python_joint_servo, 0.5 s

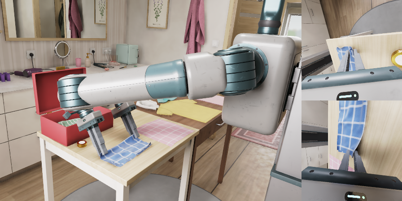R joints 69 1 -84 55 -81 102 -34, 542 42 22, -57 1 -82, 82 0 -57, 16. L joints 76 32 -97 74 105 -99 -48, 543 252 22, -57 1 -82, 82 0 -57, 16. Torso joints 721. Base. Camera -111 859 534, 55 -78 -30, -80 -59 7
right.servo_j([1.204, 0.025, -1.470, 0.968, -1.420, 1.787, -0.602])
right.gripper.move(0.016)
left.servo_j([1.320, 0.565, -1.700, 1.295, 1.828, -1.719, -0.841])
left.gripper.move(0.016)
torso.move(0.721)
base.move(0.000, 0.000, 0.000)

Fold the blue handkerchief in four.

right.servo_j([1.206, 0.025, -1.469, 0.970, -1.420, 1.787, -0.598])
left.servo_j([1.321, 0.566, -1.697, 1.297, 1.829, -1.719, -0.841])
